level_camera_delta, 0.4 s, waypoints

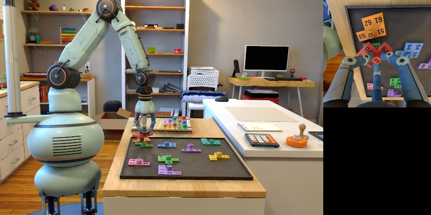R -71 401 1339, 0 100 0, 87 0 -50, 17, tips 0 -18 147, 14 8 147, -13 7 146. Base. Camera 1197, 0 21 98, 100 -2 0

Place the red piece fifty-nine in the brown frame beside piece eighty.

R508500556501448500485t500506497i493495497m506497497
